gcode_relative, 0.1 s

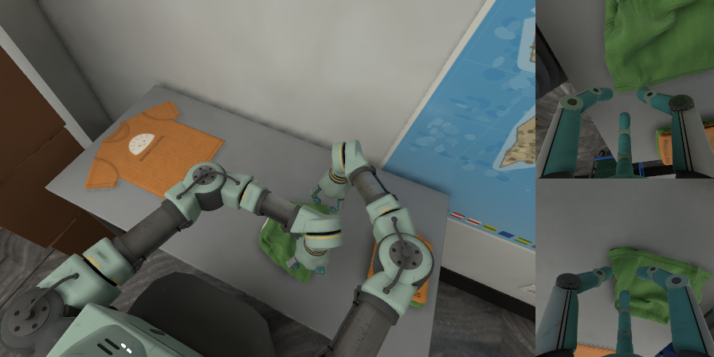R 625 -144 105, 0 0 -100, -99 16 0, 39, tips 0 -28 146, 24 14 147, -24 14 147. L 414 -154 104, 0 0 -100, 96 27 0, 40, tips 0 28 146, 24 -14 146, -24 -14 147. Base. Camera 160 -128 888, 49 21 -85, 43 -90 3

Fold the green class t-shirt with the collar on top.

T1 G91 G1 X0.6 Y0.3 Z-6.9 A0.0 B0.1 C-0.7 S39.7
T2 G91 G1 X-0.3 Y-0.5 Z-6.5 A0.0 B0.0 C-3.8 S40.4
